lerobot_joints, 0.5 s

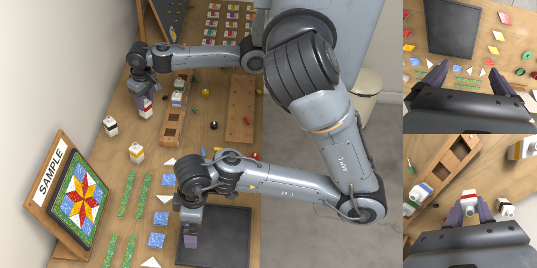R joints 4 0 -5 87 8 -91 29, 459 -223 114, 1 -1 -100, 52 85 0, 35. L joints -36 7 -1 136 28 -101 -23, 221 290 209, 0 0 -100, 0 100 0, 94. Torso joints 696. Base. Camera 146 804 1119, 7 -67 -74, -99 -11 0
{"right_j1.pos": 4.3, "right_j2.pos": 0.1, "right_j3.pos": -5.4, "right_j4.pos": 87.4, "right_j5.pos": 8.0, "right_j6.pos": -91.3, "right_j7.pos": 28.6, "right_grip.pos": 37, "left_j1.pos": -36.2, "left_j2.pos": 6.8, "left_j3.pos": -1.1, "left_j4.pos": 135.7, "left_j5.pos": 28.1, "left_j6.pos": -100.5, "left_j7.pos": -22.8, "left_grip.pos": 100, "t1.pos": 695.8, "forward.pos": 0.0, "left.pos": 0.0, "turn_left.pos": 0.0}

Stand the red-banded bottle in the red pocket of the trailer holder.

{"right_j1.pos": -9.4, "right_j2.pos": 2.1, "right_j3.pos": -12.4, "right_j4.pos": 100.7, "right_j5.pos": -2.6, "right_j6.pos": -91.0, "right_j7.pos": 15.9, "right_grip.pos": 27, "left_j1.pos": -36.2, "left_j2.pos": 6.9, "left_j3.pos": -1.1, "left_j4.pos": 135.7, "left_j5.pos": 28.1, "left_j6.pos": -100.5, "left_j7.pos": -22.7, "left_grip.pos": 100, "t1.pos": 695.9, "forward.pos": 0.2, "left.pos": -0.1, "turn_left.pos": 0.0}
